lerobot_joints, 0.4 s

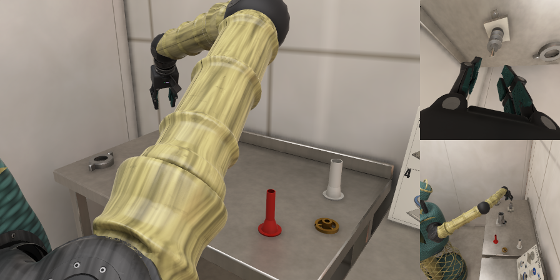R joints 119 17 52 70 -65 -43 18, 1029 -23 219, 53 23 -82, -44 90 -3, 45. Torso joints 604. Base. Camera -162 -363 545, 92 14 -36, 14 -99 -3
{"j1.pos": 119.4, "j2.pos": 17.1, "j3.pos": 51.9, "j4.pos": 70.0, "j5.pos": -65.4, "j6.pos": -42.7, "j7.pos": 18.3, "grip.pos": 40, "t1.pos": 604.0, "forward.pos": 0.0, "left.pos": 0.0, "turn_left.pos": 0.0}

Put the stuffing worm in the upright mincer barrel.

{"j1.pos": 115.4, "j2.pos": 17.5, "j3.pos": 56.5, "j4.pos": 64.4, "j5.pos": -60.2, "j6.pos": -47.9, "j7.pos": 6.1, "grip.pos": 40, "t1.pos": 604.0, "forward.pos": 0.0, "left.pos": 0.0, "turn_left.pos": 0.0}
